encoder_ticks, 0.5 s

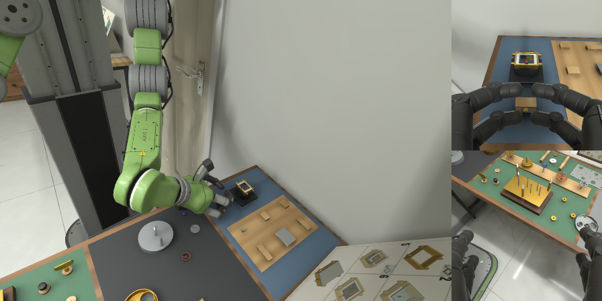R joints 86 -33 58 79 108 -153 54, 255 -445 139, 61 28 -74, 46 -89 5, 126, tips 18 -74 147, 18 74 147, -18 74 147, -18 -74 147. L joints -32 19 5 58 1 -136 -107, 490 161 49, 8 82 -57, 100 -9 0, 8, tips 18 12 131, 18 -12 131, -18 -12 131, -18 12 130. Torso joints 826. Base. Camera 769 -153 527, -54 58 -61, 66 74 12
3032,1675,2706,2950,3279,310,2667,126,18,-74,147,18,74,147,-18,74,147,-18,-74,147,1688,2269,2109,2709,2057,502,826,8,18,12,131,18,-12,131,-18,-12,131,-18,12,130,826,0,0,2048

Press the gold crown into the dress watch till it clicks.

3032,1675,2706,2950,3279,310,2667,126,18,-74,147,18,74,147,-18,74,147,-18,-74,147,1695,2274,2096,2693,2036,539,816,8,18,12,130,18,-12,131,-18,-12,131,-18,12,131,826,0,0,2048
